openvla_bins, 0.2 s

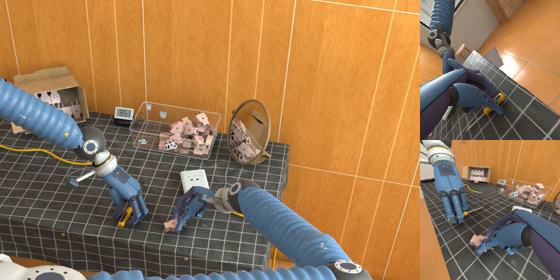R -85 219 1787, -64 69 34, -26 -61 74, 15, tips 17 19 145, 15 61 142, 7 37 67, -9 32 59. L -232 206 1798, -5 76 64, -93 -27 25, 29, tips 15 -19 145, 24 -64 142, 6 -63 142, -9 -32 71. Camera 1936, 3 -77 -64

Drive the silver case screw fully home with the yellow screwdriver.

128 128 128 128 128 128 0 128 128 128 128 128 128 128 128 128 128 128 128 128 128 128 128 128 128 62 128 127 128 128 130 128 128 129 128 128 128 128
